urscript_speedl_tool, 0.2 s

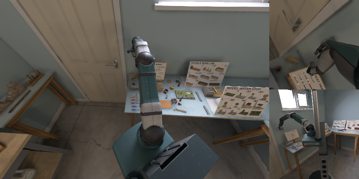R 1 548 852, 16 99 -4, -30 9 95, 19, tips 16 23 106, 17 71 108, 6 43 74. Base. Camera 858, 0 78 62, 100 0 0

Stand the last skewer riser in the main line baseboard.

speedl(in_tool([0.040, 0.114, 0.082, -0.28, -0.41, -0.47]), a=5)
rq_move(203)
set_thumb([0.000, 0.000, 0.000])
set_index([0.000, 0.000, 0.000])
set_middle([0.000, 0.000, 0.000])
set_base([0.000, 0.000, 0.00])
